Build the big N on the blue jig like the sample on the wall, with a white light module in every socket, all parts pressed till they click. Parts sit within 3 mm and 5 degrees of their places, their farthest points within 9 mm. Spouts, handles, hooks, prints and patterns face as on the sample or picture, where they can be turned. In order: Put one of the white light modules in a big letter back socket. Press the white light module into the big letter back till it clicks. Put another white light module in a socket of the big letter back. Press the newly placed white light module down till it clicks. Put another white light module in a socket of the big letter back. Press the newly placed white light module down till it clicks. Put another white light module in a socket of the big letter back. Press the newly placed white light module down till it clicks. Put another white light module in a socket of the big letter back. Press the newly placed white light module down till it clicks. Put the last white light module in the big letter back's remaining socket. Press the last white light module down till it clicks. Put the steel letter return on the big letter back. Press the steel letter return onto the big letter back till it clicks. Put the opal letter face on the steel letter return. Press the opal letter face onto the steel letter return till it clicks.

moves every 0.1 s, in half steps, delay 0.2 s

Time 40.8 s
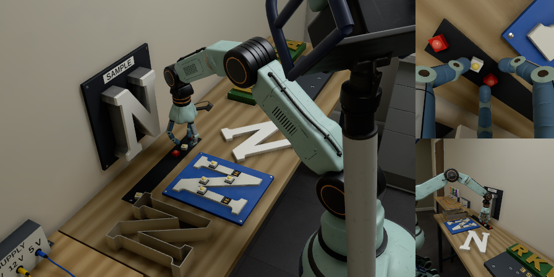C537 R468727549501600499470500405042t500471647i525514646m475515647e517627489

hold
hold
R501514498500496500500t500506500i496498500m505497500
R499526496500494500500
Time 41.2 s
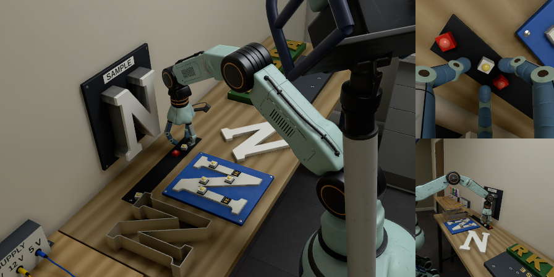C537 R466729552500600500470500405042t500471647i525514646m475515647e516631491

R499526498t500506500i496498500m505497500
R500518500t500506500i496498500m505497500
R500512500t500506500i496498500m505497500
Rt500506500i496498501m505497500
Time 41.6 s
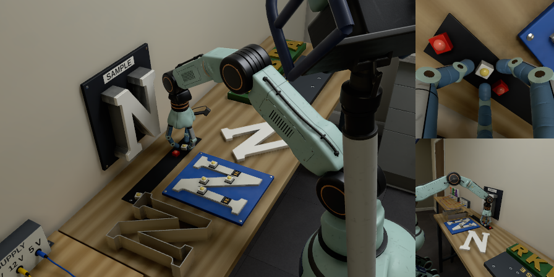C537 R466733551500600500472500404033t500476647i522513646m479512647e515632491

Rt500506499i496498500m505497499
Rt500506500i496497500m505497500
Rt500503499i496498498m504498498
Rt500507497i490494495m510494495
